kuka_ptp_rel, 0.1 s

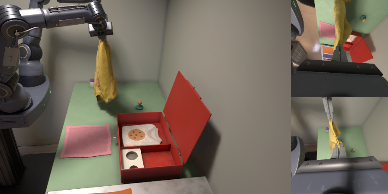R joints 1 25 27 72 10 69 -72, 515 -18 504, 12 71 -69, 99 -4 13, 3. L joints -22 17 -17 73 15 83 105, 490 135 483, 10 -51 -86, 98 19 0, 3. Torso joints 577. Base. Camera 529 -1135 815, 18 84 -51, 98 -16 7

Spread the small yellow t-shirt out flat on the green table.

R: PTP_REL {A1 -0.96, A2 -0.47, A3 -0.14, A4 -1.92, A5 -0.99, A6 1.51, A7 1.10}
R: GRIP(5.2)
L: PTP_REL {A1 -0.22, A2 -1.37, A3 0.00, A4 2.23, A5 0.67, A6 -1.87, A7 0.91}
L: GRIP(2.8)
